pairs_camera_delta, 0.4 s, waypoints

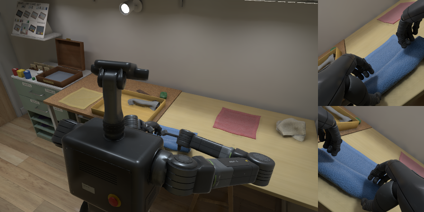R 113 204 1171, -10 69 71, 27 -67 69, 44, tips 15 18 124, 21 77 125, 4 77 125, -12 77 121, -28 79 109. L -16 176 1215, 25 78 57, -55 60 -58, 45, tips 15 -17 125, 21 -77 125, 4 -77 126, -12 -77 122, -28 -78 109. Base. Camera 1602, -1 -84 -54

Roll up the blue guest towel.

R: position x=-1 y=+17 z=+5 rotation rx=+6.5 ry=+1.7 rz=-2.6 grip=-4 thumb thumb_x=+0 thumb_y=+0 thumb_z=+1 index index_x=+0 index_y=-2 index_z=+1 middle middle_x=+0 middle_y=-2 middle_z=+0 ring ring_x=+0 ring_y=-1 ring_z=+0 little little_x=+0 little_y=+0 little_z=+0 | L: position x=-3 y=+18 z=+5 rotation rx=+6.7 ry=+1.5 rz=-2.5 grip=-5 thumb thumb_x=+0 thumb_y=-1 thumb_z=-1 index index_x=+0 index_y=+2 index_z=+0 middle middle_x=+0 middle_y=+1 middle_z=+0 ring ring_x=+0 ring_y=+1 ring_z=+0 little little_x=+0 little_y=+0 little_z=+0 | base forward=+0 left=+0 turn_left=+0.0
